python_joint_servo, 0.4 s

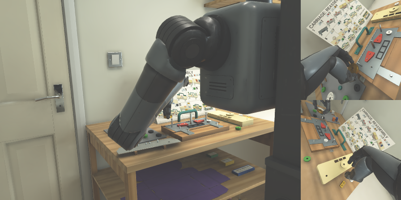R joints 31 122 -52 119 135 -29 -39, 455 -438 155, 0 -1 -100, 85 53 0, 27, tips 17 25 124, 25 68 125, 6 69 125, -13 40 67. L joints 27 24 -45 118 18 -83 33, 513 -6 98, 0 1 -100, -88 48 0, 33, tips 17 -19 123, 26 -70 124, 6 -68 124, -14 -42 56. Torso joints 678. Base. Camera -366 546 356, 87 -46 -18, -47 -88 -4
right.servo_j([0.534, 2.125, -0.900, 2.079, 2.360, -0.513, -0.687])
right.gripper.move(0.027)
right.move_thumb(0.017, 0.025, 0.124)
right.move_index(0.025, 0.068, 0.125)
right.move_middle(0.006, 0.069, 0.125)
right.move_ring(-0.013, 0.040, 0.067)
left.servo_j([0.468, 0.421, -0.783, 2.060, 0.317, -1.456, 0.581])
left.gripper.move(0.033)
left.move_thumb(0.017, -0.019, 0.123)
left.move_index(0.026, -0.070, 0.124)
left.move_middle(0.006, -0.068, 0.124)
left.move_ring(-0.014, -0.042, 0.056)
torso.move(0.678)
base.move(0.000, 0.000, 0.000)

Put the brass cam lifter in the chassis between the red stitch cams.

right.servo_j([0.535, 2.125, -0.900, 2.079, 2.361, -0.514, -0.687])
right.move_index(0.025, 0.069, 0.125)
left.servo_j([0.679, 0.214, -0.908, 1.879, 0.251, -1.543, 0.764])
left.gripper.move(0.018)
left.move_thumb(0.017, -0.029, 0.122)
left.move_index(0.026, -0.066, 0.124)
left.move_middle(0.006, -0.064, 0.123)
left.move_ring(-0.013, -0.042, 0.057)
